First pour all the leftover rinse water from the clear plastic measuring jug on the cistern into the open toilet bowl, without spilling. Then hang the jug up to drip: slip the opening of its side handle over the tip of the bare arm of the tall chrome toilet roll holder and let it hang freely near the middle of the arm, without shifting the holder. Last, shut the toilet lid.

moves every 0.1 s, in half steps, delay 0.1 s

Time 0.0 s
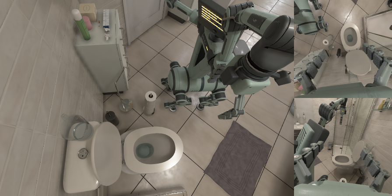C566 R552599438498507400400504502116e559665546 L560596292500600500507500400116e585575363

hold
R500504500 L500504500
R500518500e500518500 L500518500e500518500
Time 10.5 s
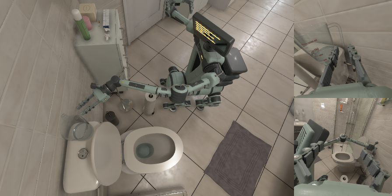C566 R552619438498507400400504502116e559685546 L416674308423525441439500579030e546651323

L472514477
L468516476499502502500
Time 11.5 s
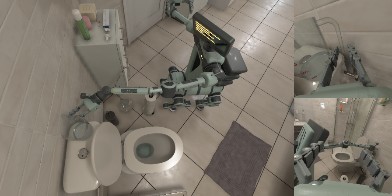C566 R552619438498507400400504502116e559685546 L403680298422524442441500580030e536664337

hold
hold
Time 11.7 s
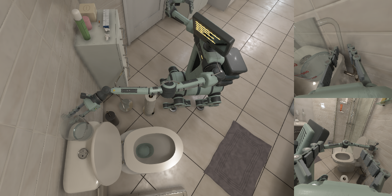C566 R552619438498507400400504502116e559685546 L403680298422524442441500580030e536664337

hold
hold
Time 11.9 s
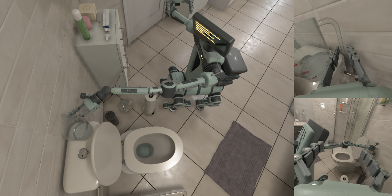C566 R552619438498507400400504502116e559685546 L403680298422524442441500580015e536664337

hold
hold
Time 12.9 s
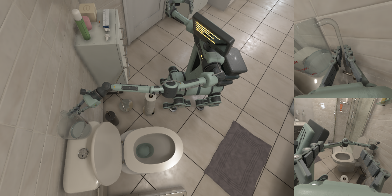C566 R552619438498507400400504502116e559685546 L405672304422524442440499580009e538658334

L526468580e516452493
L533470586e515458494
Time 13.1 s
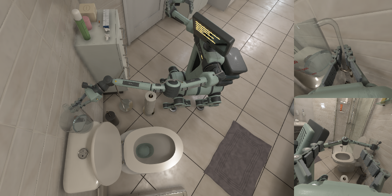C566 R552619438498507400400504502116e560685546 L408669313422524442440499580009e540653333

L540476584e519462492
L556480571498502499500e529458477
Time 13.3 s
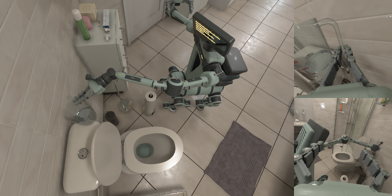C566 R552619438498507400400504502116e559685546 L412667322422524442440499580009e542649332

L574484557
L591492537498502499500
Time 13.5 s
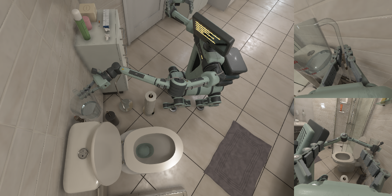C566 R552619438498507400400504502116e559685546 L421665329421524443441499581009e546644327

L599504521
L600522503502500501500
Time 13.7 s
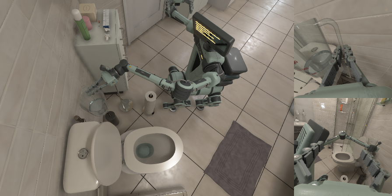C566 R552619438498507400400504502116e559685546 L432666331421524444442499581009e552642320

L592538494506500505500e553502437
L581558483511500509500e549516439
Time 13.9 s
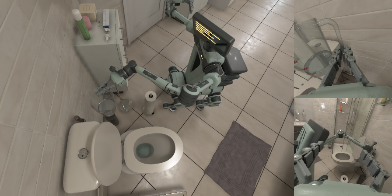C566 R552619438498507400400504502116e559685546 L443670331420524445442495581009e558642313

L568572476513500513500e543534440
L558580470514500514500e541544443
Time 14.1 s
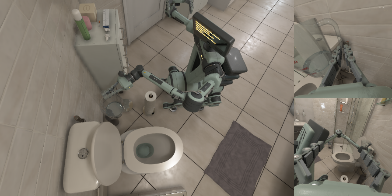C566 R552619438498507400400504502116e559685546 L450678328418522447443487581009e563646306

L553586466516500515500e539550449
L552586467516500515500e539566449
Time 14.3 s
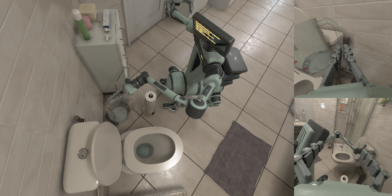C566 R552619438498507400400504502116e559685546 L456687324417521448445478580009e567651300

L552586467516500515500e543574450
L552584467516500515500
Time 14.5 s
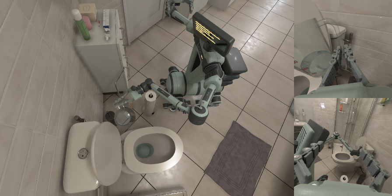C566 R552619438498507400400504502116e559685546 L462697321415519450447469578009e572660294

L552584467516500515500
L552584467516500515500
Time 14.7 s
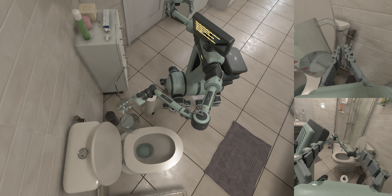C566 R552619438498507400400504502116e559685546 L468706317414517452449460576009e577666290

L552584467516500515500e547560474
L547576471513500513500
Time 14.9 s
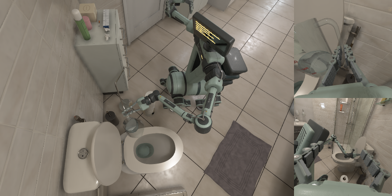C566 R552619438498507400400504502116e560685546 L474716313413515453452451573009e582673287

L541566474511500512500
L532550482509500508500
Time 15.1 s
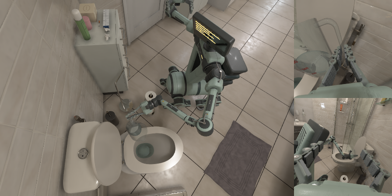C566 R552619438498507400400504502116e560685546 L478724310412513454455445570009e586677285

L523534488505500504500
L511514493
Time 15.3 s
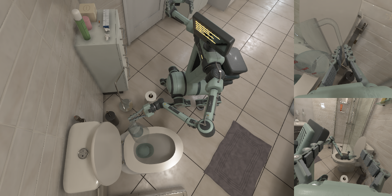C566 R552619438498507400400504502116e560685546 L480727309412512455457442569009e587678285

hold
hold
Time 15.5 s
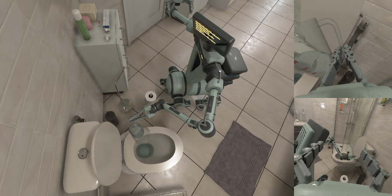C566 R552619438498507400400504502116e560685546 L481729308412512455457442569009e588679284

hold
hold
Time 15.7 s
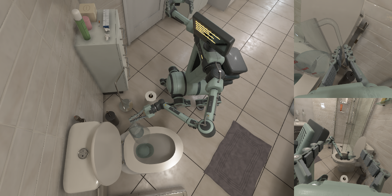C566 R552619438498507400400504502116e560685546 L481729308412512455456442569009e588679284

hold
hold
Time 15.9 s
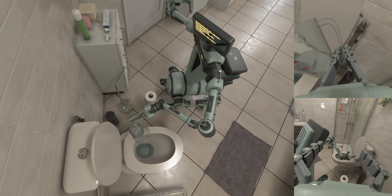C566 R552619438498507400400504502116e560685546 L481729308412512455456442569009e588679284

L499498502
hold
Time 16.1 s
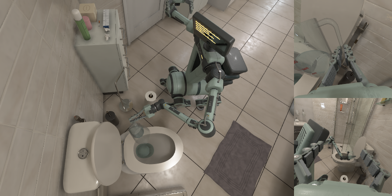C566 R552619438498507400400504502116e560685546 L481729309412512455457442569009e588679284

hold
hold
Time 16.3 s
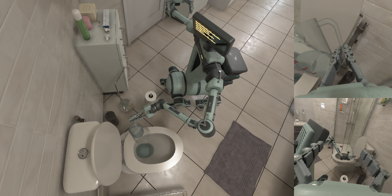C566 R552619438498507400400504502116e560685546 L481729309412512455457442569009e588679284

L503494497503500503500
L505490494509498508500
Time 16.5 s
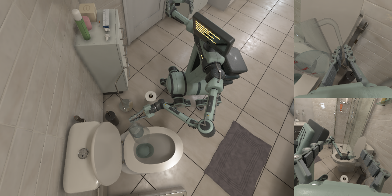C566 R552619438498507400400504502116e560685546 L481728308412512455457440568009e588679284

L508488493516496513500
L510486490520496516500
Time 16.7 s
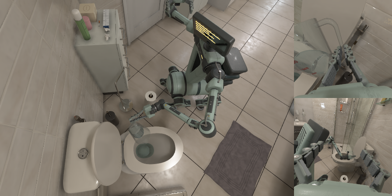C566 R552619438498507400400504502116e560685546 L482727308412511454459434563009e590679284

L513484484523496519500
L514484483525498520500
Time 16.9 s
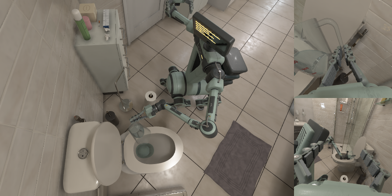C566 R552619438498507400400504502116e560685546 L483725306412509454464425555009e593680283

L517488483522498520500
L515488484519500521500
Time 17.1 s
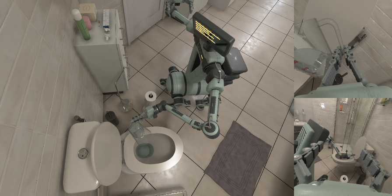C566 R552619438498507400400504502116e560685546 L485724304411507455470417547009e596680282

L515488484517500517500
L514488486513500513500
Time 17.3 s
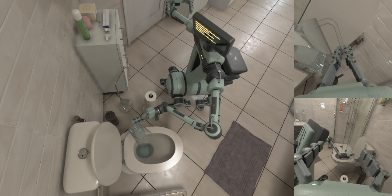C566 R552619438498507400400504502116e560685546 L486723303411504455475413542009e597681282

L514490486511498512500
L514490486513498513500
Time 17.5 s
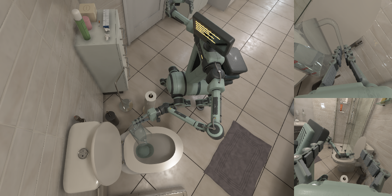C566 R552619438498507400400504502116e560685546 L488722301411502455480409536009e601681281

L514488483514500514500
L514488483513500513500
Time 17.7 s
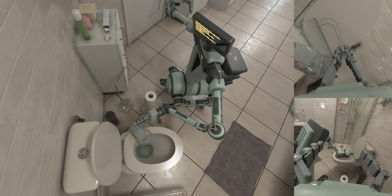C566 R552619438498507400400504502116e560685546 L489721299411500455484407532009e602681281

L515488484511500512500
L515488484511500512500
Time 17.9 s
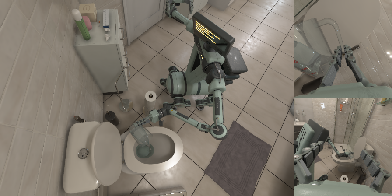C566 R552619438498507400400504502116e560685546 L491720297411498455489404525009e607681280

L517486483513500513500
L517486483513500513500
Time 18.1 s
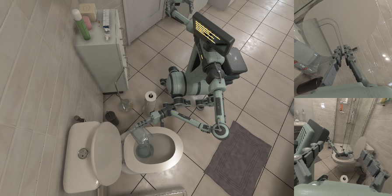C566 R552619438498507400400504502116e560685546 L493718295411496455494402520009e609680280

L517486483511500512500
L517488483511500512500
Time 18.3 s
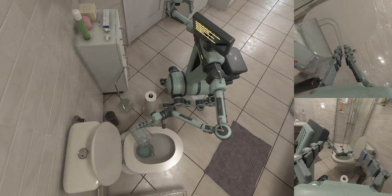C566 R552619438498507400400504502116e560685546 L495717293411494455499401515009e612680280

L517486483511498512500
L518488481513498513500
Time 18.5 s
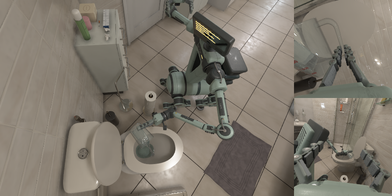C566 R552619438498507400400504502116e560685546 L496716291411492455503401510009e615680280

L520488478514500514500
L523488475514500514500
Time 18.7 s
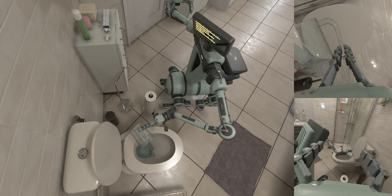C566 R552619438498507400400504502116e560685546 L499714289412490454509400504009e618680280

L525486472517500517500
L528486469521500519500
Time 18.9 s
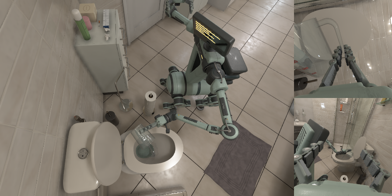C566 R552619438498507400400504502116e560685546 L501713285412488453515401497009e621679280

L531486468521500519500
L529486470517500517500e536500506
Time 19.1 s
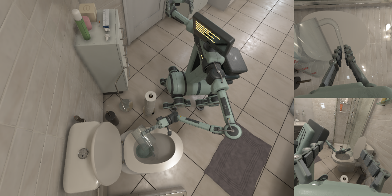C566 R552619438498507400400504502116e560685546 L505711282413486453522403489009e626679280

L522488476514500514500e529502505
L514490483511500512500e522502505
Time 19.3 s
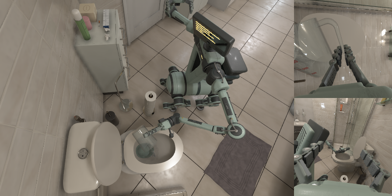C566 R552619438498507400400504502116e559685546 L507710279414484452527405483009e629679280

L508496491
hold
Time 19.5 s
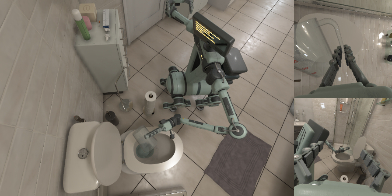C566 R552619438498507400400504502116e559685546 L508709278414483451530406481009e630679281

L500500500
hold
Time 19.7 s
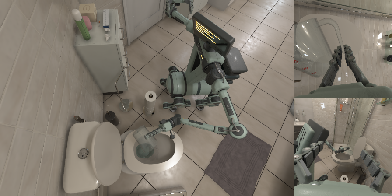C566 R552619438498507400400504502116e559685546 L508710278414483451530406481009e630679281

hold
L494496508498500496500
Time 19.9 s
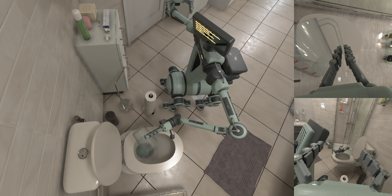C566 R552619438498507400400504502116e559685546 L508710278414483451529406481009e630679281

L487494516492500491500
L477492525486500486500
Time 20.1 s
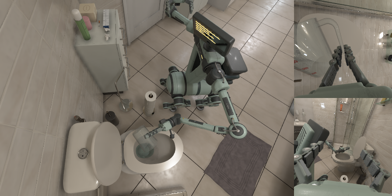C566 R552619438498507400400504502116e559685546 L507709279414485452526405484009e630679281

L470490535481500482500
L463488550474502479500
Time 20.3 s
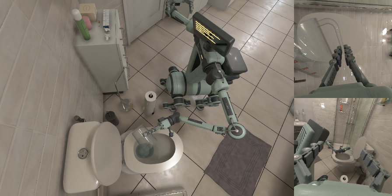C566 R552619438498507400400504502116e560685546 L504708283413487453519402491009e627679280

L460490563468504476500
L460498581465504480500
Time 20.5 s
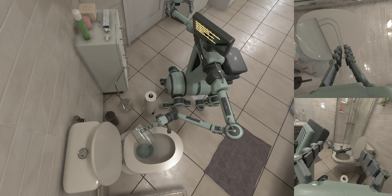C566 R552619438498507400400504502116e560685546 L499707290411490455510401503009e622679280

L465504598465508482500
L470510607464510487500
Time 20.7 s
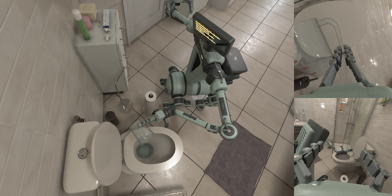C566 R552619438498507400400504502116e560685546 L496707298410490457505401513009e617679280

L473510610465510490500e413506507
L474514612465510490500e405504513
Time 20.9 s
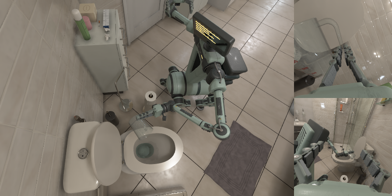C566 R552619438498507400400504502116e560685546 L493709313408488463501405530009e603681281

L474512612463512488500
L475514611464512487500
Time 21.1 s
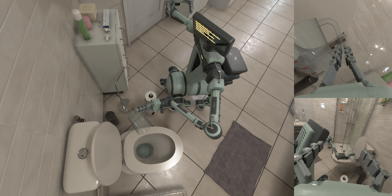C566 R552619438498507400400504502116e560685546 L490710326406487469498410544009e593681283

L474512612466512488500
L474514612465510490500e405508539
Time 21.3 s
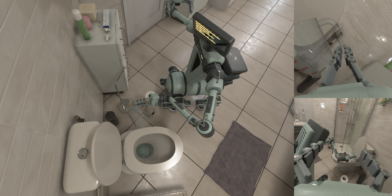C566 R552619438498507400400504502116e560685546 L488712339404487475496417555009e583683287

L475514611463510488500e401500549
L475514611467510486500
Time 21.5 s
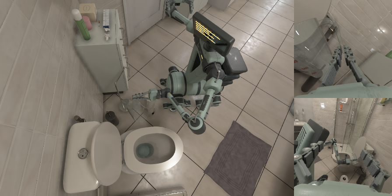C566 R552619438498507400400504502116e559685546 L485714351403488480495426567009e572683292

L475516611470510483500
L475516611471508482500e415502570
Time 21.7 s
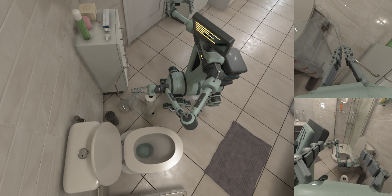C566 R552619438498507400400504502116e559685546 L482716364402492484493435575009e562684299

L478516611475504480500e415496578
L480518605479502478500e422500584
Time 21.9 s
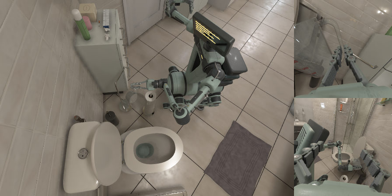C566 R552619438498507400400504502116e560685546 L480717376401498486490443582009e552684308

L481520597483500476500e434502583
L482520596487496474500e437502591
